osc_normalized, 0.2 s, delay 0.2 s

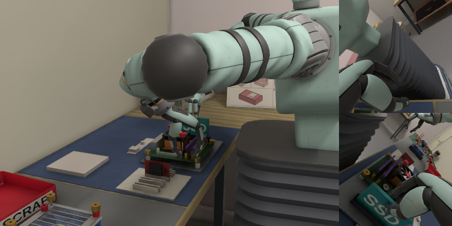R 350 -196 86, -1 4 -100, 10 99 3, 3, tips 13 31 105, 20 47 106, 5 47 105. L 275 218 132, -1 0 -100, 87 50 -1, 25, tips 12 -21 104, 20 -58 105, 6 -58 105. Base. Camera 82 979 449, 28 -92 -27, -96 -29 0

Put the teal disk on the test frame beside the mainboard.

[0.000, -0.003, -0.035, -0.002, 0.007, 0.000, 0.99, 0.000, 0.000, 0.000, 0.000, 0.000, 0.000, 0.000, 0.000, 0.000, 0.000, 0.000, 0.000, 0.000, 0.000, 0.000, 0.39, 0.000, 0.000, 0.000, 0.000, 0.000, 0.000, 0.000, 0.000, 0.000, 0.000, 0.000, 0.000]
